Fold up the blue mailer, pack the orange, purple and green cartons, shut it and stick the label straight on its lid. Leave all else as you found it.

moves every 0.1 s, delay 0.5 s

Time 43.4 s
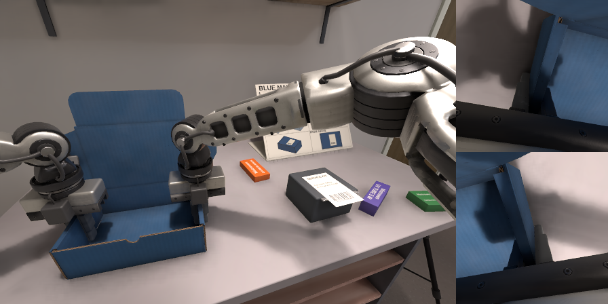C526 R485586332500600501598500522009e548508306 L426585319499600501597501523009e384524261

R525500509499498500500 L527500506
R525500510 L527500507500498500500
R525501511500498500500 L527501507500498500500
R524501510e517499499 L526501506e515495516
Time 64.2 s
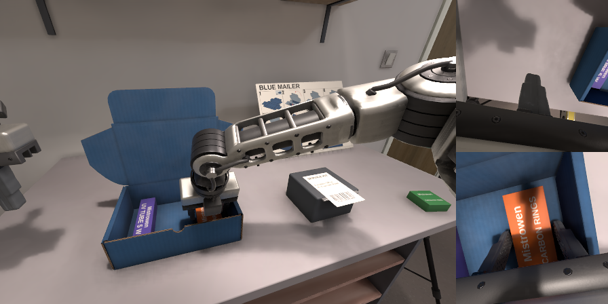C526 R489584336490593536596500526064e563512308 L413555309500600500596500526000e379517248

R557492502493528504500e542496486 L523475509484476472500
R565501503492531505500e546502485 L523474510484477472500
R566502503493530504500 L521473511483477471500
R566501504495527502500 L519474514483476471500
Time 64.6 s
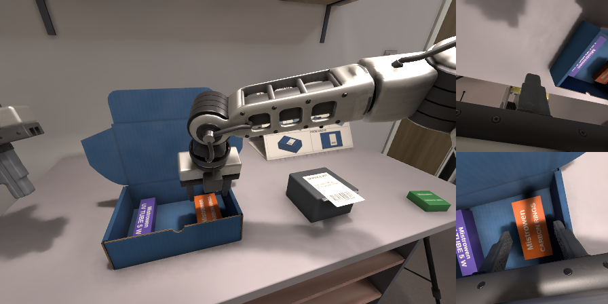C526 R490568336491593536597501523064e566505304 L420549311528595487585481549000e382516253

R566501505497523500500 L517475518483476471500
R566501506498521499500e537509477 L514476524484477471500
R565501507498521499500e533509476 L509480533483477472500
R565500507498521499500e530512477 L502485546483477472500e500511504
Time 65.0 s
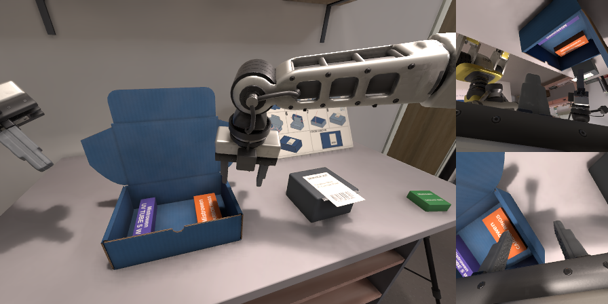C526 R516562337498596528598508481064e587504297 L431536316574566485546468583000e381520255

R566501506499521499500e528514478 L496491554485478474500e504510511
R566501506499521499500e524513479 L496497537491486484500
R565501506498521499500e520513481 L499499514497494494500
R565500505498521499500e516513484
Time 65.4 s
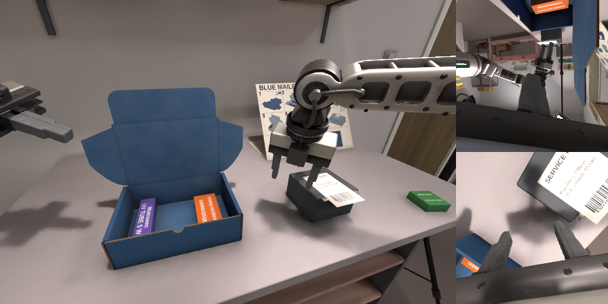C526 R540562339505597524588507452064e600508290 L437527323595532500507478597000e379525252

R565500506499521499500e513510485
R564500506499521499500
R564501506499520499500
R565501505498520499500
